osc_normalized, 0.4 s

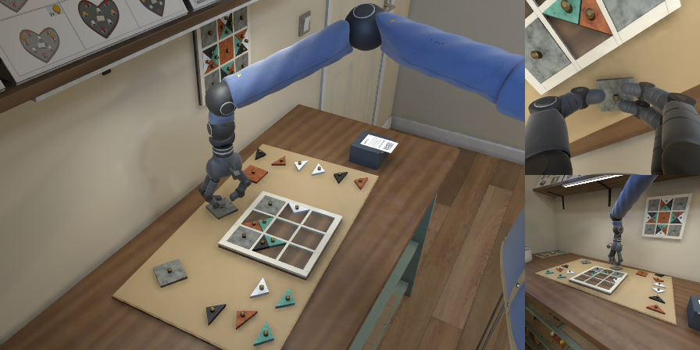R 901 -329 56, -2 2 -100, 70 71 0, 20, tips 0 -22 159, 15 20 160, -15 20 160. Base. Camera 444 764 1004, 24 -77 -58, -96 -29 -1

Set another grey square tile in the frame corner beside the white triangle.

[0.156, -0.084, -0.089, -0.022, -0.004, -0.178, 0.73, 0.000, 0.000, 0.000, 0.000, 0.000, 0.000, 0.000, 0.000, 0.000, -0.001, 0.000, -0.001]
